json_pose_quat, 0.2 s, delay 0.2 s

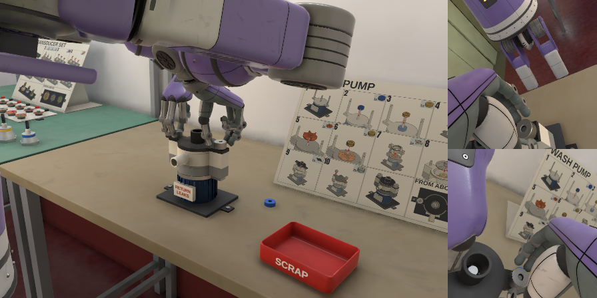R 469 -60 157, 1 1 -100, 94 -35 0, 32, tips 15 23 124, 24 70 125, 6 70 125, -10 40 66. L 468 64 156, 0 0 -100, 96 27 -1, 31, tips 16 -24 124, 23 -69 125, 7 -69 125, -10 -41 65. Base. Camera -167 -525 416, 77 55 -33, 59 -81 3
{"right": {"position": [0.469, -0.060, 0.157], "rotation": [0.001, -0.821, -0.571, -0.004], "gripper": 0.032, "thumb": [0.015, 0.023, 0.124], "index": [0.024, 0.070, 0.125], "middle": [0.006, 0.070, 0.125], "ring": [-0.010, 0.040, 0.066]}, "left": {"position": [0.468, 0.064, 0.156], "rotation": [0.001, -0.603, -0.798, 0.003], "gripper": 0.031, "thumb": [0.016, -0.024, 0.124], "index": [0.023, -0.069, 0.125], "middle": [0.007, -0.069, 0.125], "ring": [-0.010, -0.041, 0.065]}, "base": [0.000, 0.000, 0.000]}

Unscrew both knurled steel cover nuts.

{"right": {"rotation": [0.000, -0.819, -0.574, -0.003], "gripper": 0.022, "thumb": [0.015, 0.027, 0.124], "index": [0.024, 0.065, 0.125], "middle": [0.006, 0.064, 0.125], "ring": [-0.010, 0.040, 0.065]}, "left": {"position": [0.469, 0.064, 0.156], "rotation": [0.001, -0.601, -0.799, 0.001], "gripper": 0.021, "thumb": [0.015, -0.028, 0.124], "index": [0.023, -0.063, 0.125], "middle": [0.007, -0.065, 0.125]}}
